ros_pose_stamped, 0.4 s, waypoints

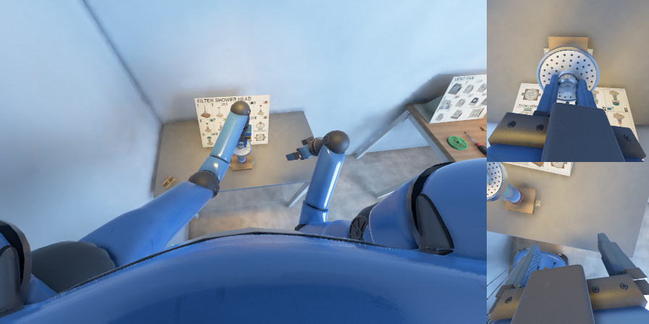R 458 -299 275, 41 15 -90, 34 -94 0, 94. L 582 -56 210, 0 0 -100, 17 98 0, 31. Base. Camera 96 -8 905, 48 -6 -88, -12 -99 0
right_pose: {position: {x: 0.4579, y: -0.2992, z: 0.2748}, orientation: {x: -0.960, y: -0.169, z: -0.221, w: 0.039}}
right_gripper: {position: 0.0940}
left_pose: {position: {x: 0.5822, y: -0.0559, z: 0.2098}, orientation: {x: 0.088, y: 0.996, z: 0.000, w: 0.001}}
left_gripper: {position: 0.0310}
base: {forward: 0.0000, left: 0.0000, turn_left: 0.000}

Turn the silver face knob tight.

right_pose: {position: {x: 0.4576, y: -0.2991, z: 0.2750}, orientation: {x: -0.960, y: -0.169, z: -0.222, w: 0.039}}
left_pose: {position: {x: 0.5815, y: -0.0559, z: 0.2095}, orientation: {x: 0.109, y: 0.994, z: 0.000, w: 0.001}}
left_gripper: {position: 0.0460}
base: {forward: 0.0001, left: 0.0000, turn_left: 0.000}
